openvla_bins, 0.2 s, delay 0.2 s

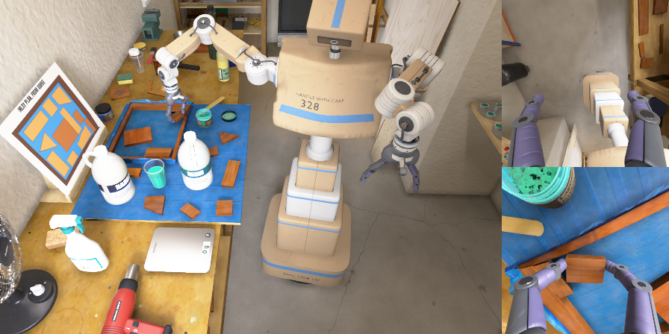R -346 -242 1649, 3 69 72, -54 62 -57, 54, tips 0 -35 146, 0 35 146. L 403 45 1013, 3 69 72, -98 -14 17, 126, tips 0 75 146, 0 -74 147. Base. Camera 1056, -3 -69 -72

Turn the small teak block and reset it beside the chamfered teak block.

127 118 118 129 148 148 80 128 128 128 128 128 128 128 128 128 128 128 128 255 128 128 128 128 128 128 128 128 128
